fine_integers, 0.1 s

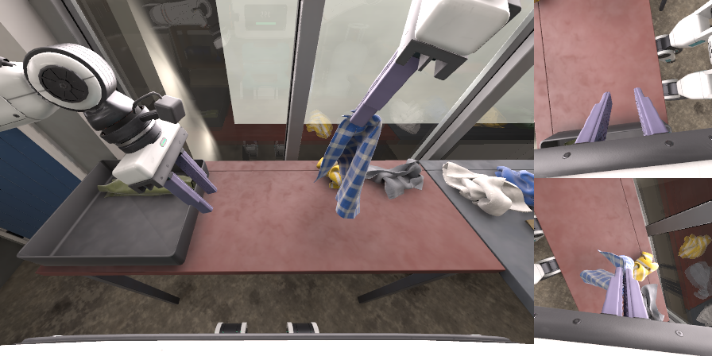R 422 -158 1123, 32 8 -94, 86 -43 26, 4. L 372 130 956, 0 -35 -94, -100 0 0, 40. Base. Head 0 49. Camera 148 0 1277, 66 0 -75, 0 -100 0
42191,-15809,112333,25276,16099,4780,351,37172,12974,95630,20320,-20250,3648,3969,0,0,0,-17,8512

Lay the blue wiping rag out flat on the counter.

42366,-15798,113443,26609,14559,5201,218,37885,12577,96840,19674,-19607,4636,3969,-26,0,0,-20,8513
